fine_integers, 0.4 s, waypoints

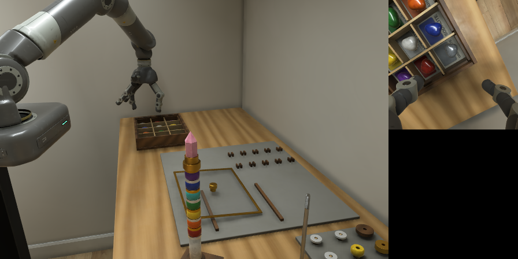R 303 621 99, -4 -5 -100, -93 36 2, 99, tips 0 -62 176, 30 123 159, 0 60 178, -30 125 156. Base. Camera 555 -752 486, -3 94 -35, 100 2 -3
30258,62121,9851,17359,-25393,317,9901,0,-6220,17626,3034,12305,15853,0,6011,17836,-3034,12490,15647,0,0,0

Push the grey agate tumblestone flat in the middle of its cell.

30957,61516,9768,10491,-28871,-676,9971,0,-6242,17651,3034,12498,15688,0,6040,17836,-3034,12543,15643,3,1,2
